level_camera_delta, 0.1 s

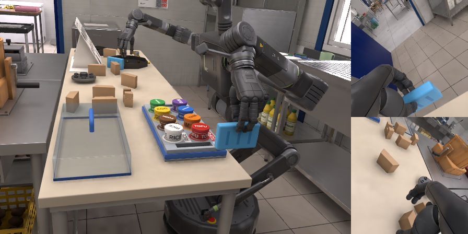R -245 330 1738, 0 100 0, -38 0 -92, 64, tips 15 7 125, 24 86 126, 7 85 125, -10 40 66, -22 39 60. L 180 289 701, 0 100 0, -26 0 96, 16, tips 12 -30 124, 22 -60 125, 3 -61 125, -11 -43 56, -22 -42 51. Base. Camera 457, 3 37 93, 100 -8 0

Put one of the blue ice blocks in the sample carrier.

R500500499500500500499t500500500i500501500m500501500r500500500l500500500 L500500499500500500485t503463483i499518492m502519490r500500500l500500500 B518445499
